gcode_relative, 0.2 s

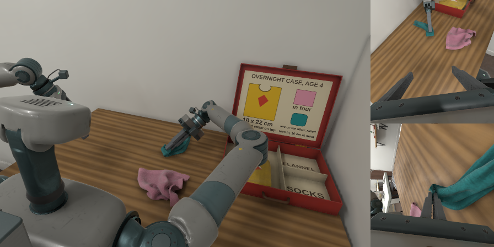R 645 -57 31, -42 61 -68, 38 -56 -73, 5. L 446 224 190, 32 -42 -85, -79 -62 1, 128. Base. Camera -207 -337 651, 85 21 -48, 27 -96 6

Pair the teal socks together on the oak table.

T1 G91 G1 X2.5 Y-3.3 Z1.1 A-4.3 B-2.8 C0.1 S0.0
T2 G91 G1 X0.0 Y0.0 Z0.0 A0.0 B0.0 C0.0 S127.5
